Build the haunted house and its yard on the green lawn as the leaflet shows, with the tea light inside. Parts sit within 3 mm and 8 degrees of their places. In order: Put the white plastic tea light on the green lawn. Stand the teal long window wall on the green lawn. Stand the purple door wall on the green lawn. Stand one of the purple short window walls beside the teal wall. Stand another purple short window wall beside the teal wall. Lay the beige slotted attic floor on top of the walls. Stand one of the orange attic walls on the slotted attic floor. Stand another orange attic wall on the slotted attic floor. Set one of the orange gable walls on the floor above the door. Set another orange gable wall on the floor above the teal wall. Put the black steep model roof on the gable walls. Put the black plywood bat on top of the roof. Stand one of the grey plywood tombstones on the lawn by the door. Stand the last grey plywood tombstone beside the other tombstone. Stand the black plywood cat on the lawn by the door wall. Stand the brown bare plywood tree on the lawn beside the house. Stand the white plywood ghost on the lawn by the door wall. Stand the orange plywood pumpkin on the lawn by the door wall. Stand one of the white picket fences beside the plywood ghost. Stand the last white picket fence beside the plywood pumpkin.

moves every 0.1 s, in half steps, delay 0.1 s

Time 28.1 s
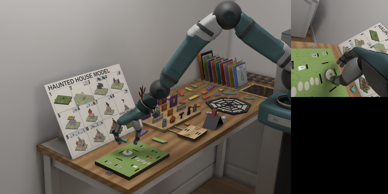C521 R489688627500600500400500503043t516517624i521576626m504576625e572567628

hold
hold
R500474500t499507500i500492500m500493500
R500446500t499512500i500488500m500488500
R501416506t500512500i500488500m500489500
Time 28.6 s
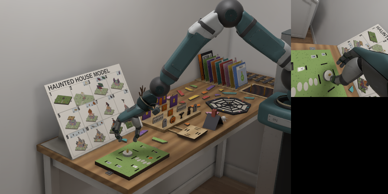C521 R489684627500600500400500503036t515521625i521572626m504572625e574565628

R504406518500504500500t500504500i500494500m500494500
R505426553500510500500t500501500i500499500m500499500
R508458587501516502500t500503499i500497499m500498499
R510486608501518502500t500503500i500499500m500499500
R509496613503520501500t500503499i500497499m500498499
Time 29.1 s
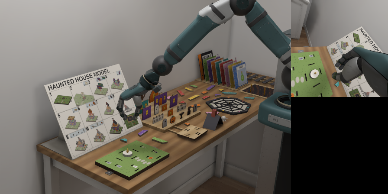C521 R490667640499600500401499511018t515530624i521562625m504563625e584555632

R513500616503520501500t500506499i500496499m500498500
R513500616503520501500t500500501i500501500m500501500
R512500618503520501500t500498501
R512500618503520501500
R514500617503520501500
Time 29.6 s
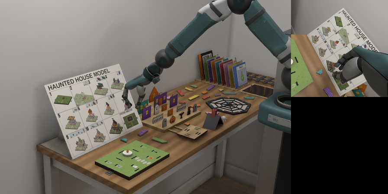C521 R493667668498600502404498528016t515531625i521562625m504563625e585556642

R513500616503520501500
R513502616503518501500
R512500618504518503500
R512500618503518501500
R513498616503518501500
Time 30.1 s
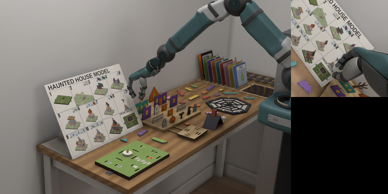C521 R496667698497600503410496544017t515531625i521563625m504563625e585559654

R513500616503516501500
R513502616504516503500
R513512611503514501500
R512524600503512501500
R509542566503508501500
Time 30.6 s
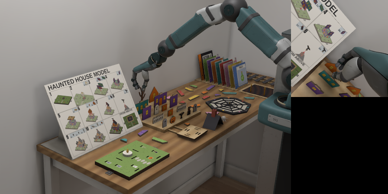C521 R499669726498600505417495556017t515531625i521563625m504563625e585567666

R506552531
R503544505
R503530501
R501514502
hold
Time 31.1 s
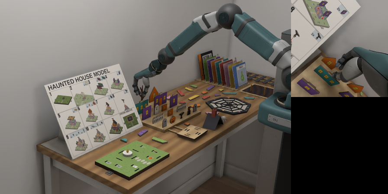C521 R500679732497600506419494558017t515531625i521563625m504563625e582575671

hold
hold
R502520499
R501540502
R501552502
R501548502
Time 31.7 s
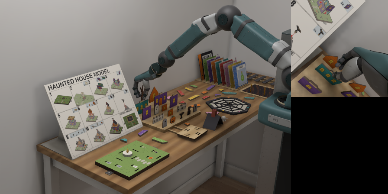C521 R500683732497600506419494558017t515531625i521563625m504563625e581578673

R500536500
R500522500
R500510500
hold
hold
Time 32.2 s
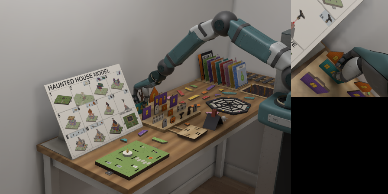C521 R500691733497600506419494558017t515531625i521563625m504563625e579583674

hold
Rt500506500i500496500m500495500
hold
Rt500506500i500495500m500495500
Rt500506500i500495500m500495500
Rt500505500i500495500m500495500
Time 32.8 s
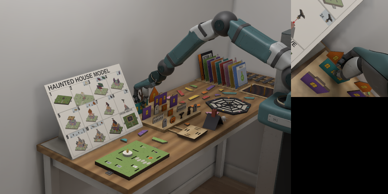C521 R500691733497600507419494558006t515537625i521558625m504558625e579583674

Rt500506500i500495500m500495500
Rt500502499i500499500m500497500
Rt500506498i499497499m500499499
R500488500t501511496i499495498m501498498
R500464500t501512496i499494497
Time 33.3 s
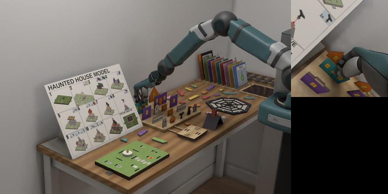C521 R500691733497600507419494558001t515539625i521555626m504555626e579583674

R502432499i500493497m500496498
R503406496
R520408482
R549434459i499494498
R575466438
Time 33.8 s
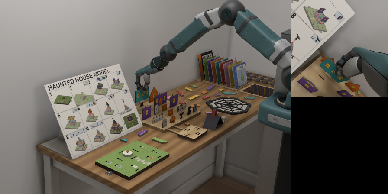C521 R502673730497600507419494558000t515540625i522555625m504555625e584571670

R583486427
R586498424499498498500
R586502426
R588502425
R587504423
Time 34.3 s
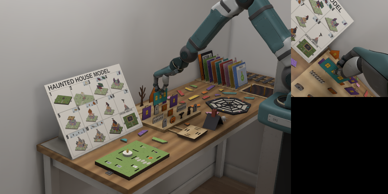C521 R524670712497600507418494557000t515540625i521555625m504555625e596554660

R572518437
R545536461
R520544482
R506538493498500496500
R501522497
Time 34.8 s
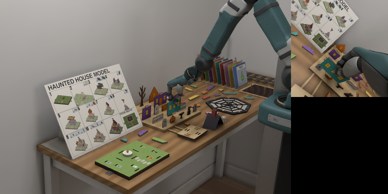C521 R537676701497600506418494557000t515540625i521555625m504555625e600549656

hold
R498502501500500500500
hold
R500500500
B502500500
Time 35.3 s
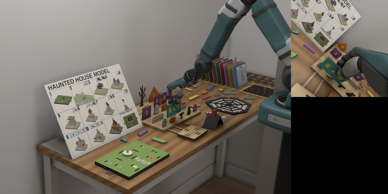C521 R537678701498600506418495557000t515540625i521555625m504555625e599551658

B510500500
B521500499
B532500499
B542500499
B551500498
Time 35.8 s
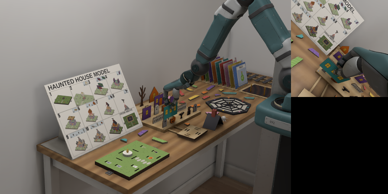C521 R531678693498600506418495557000t515540625i521555625m504555625e594551652

B559500498
B564500497
B568500498
B570500497
B571500498
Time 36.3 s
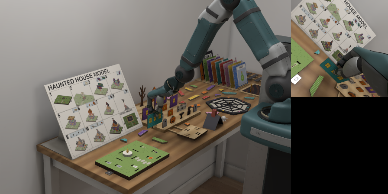C521 R513678668498600506418495558000t515540625i521555625m504555625e577551628

B570500497
B566500498
B562500498
B554500498
B546500498
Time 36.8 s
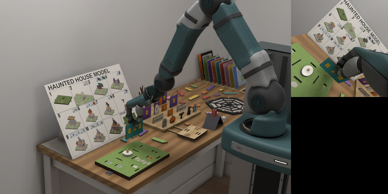C521 R493678641498600506419495558000t515540625i521555625m504555625e557551600

Rt500510497 B536500498
B526500499
B515500500
hold
hold
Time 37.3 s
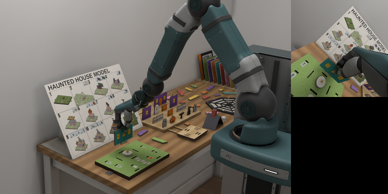C521 R485678630498600506419495559000t515540625i521555625m504555625e546551586

hold
hold
hold
hold
hold
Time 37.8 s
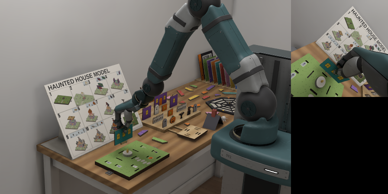C521 R485678630498600506419495558000t515540625i521555625m504555625e546551586

R495514503501500502500
R492528506
R491536509504500503500
R491534509
R496528504
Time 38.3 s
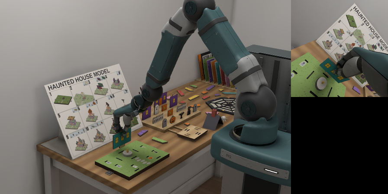C521 R484684632497600507419493558000t515540625i521555625m504555625e543554589

R498522501
R500514500
hold
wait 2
R500502500
R500506500
